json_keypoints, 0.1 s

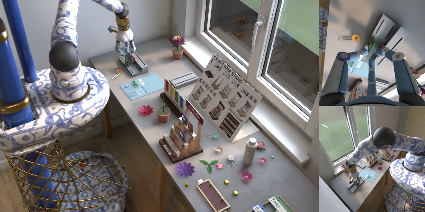R 460 331 101, 4 -2 -100, 100 0 4, 22, tips 0 -19 146, 17 10 147, -17 10 147. Base. Camera -213 -1244 1320, 35 64 -69, 88 -48 0
{"arm": {"points": [455.3, 332.9, 220.6, 438.9, 330.7, 99.9, 481.4, 330.6, 101.6], "thumb": [0.0, -19.2, 146.3], "index": [16.7, 9.6, 146.9], "middle": [-16.7, 9.6, 146.7]}, "base": [0.0, 0.0, 0.000]}

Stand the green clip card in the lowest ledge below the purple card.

{"arm": {"points": [457.8, 333.4, 205.3, 442.2, 332.4, 84.5, 484.5, 332.2, 86.4], "thumb": [0.0, -19.3, 146.3], "index": [16.8, 9.6, 146.9], "middle": [-15.9, 9.0, 146.8]}, "base": [0.1, 0.1, 0.000]}
